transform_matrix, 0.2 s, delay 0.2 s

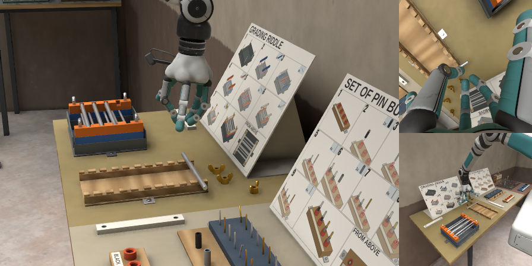R 634 -206 114, -12 3 -99, 98 -13 -12, 15, tips 0 -16 147, 112 -36 129, 9 12 147, -10 12 147, -113 -37 129. Base. Camera 146 -1547 578, 34 88 -33, 93 -37 -1
matrix: 0.134 0.984 -0.120 0.634 0.991 -0.131 0.026 -0.206 0.010 -0.122 -0.992 0.114; gripper: 0.015; thumb: 0.000 -0.016 0.147; index: 0.112 -0.036 0.129; middle: 0.009 0.012 0.147; ring: -0.010 0.012 0.147; little: -0.113 -0.037 0.129
base: 0.000 0.000 0.000

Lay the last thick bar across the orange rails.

matrix: 0.128 0.992 -0.015 0.624 0.992 -0.128 0.002 -0.292 0.000 -0.015 -1.000 0.107; gripper: 0.016; index: 0.113 -0.037 0.130; ring: -0.010 0.013 0.147; little: -0.113 -0.037 0.130
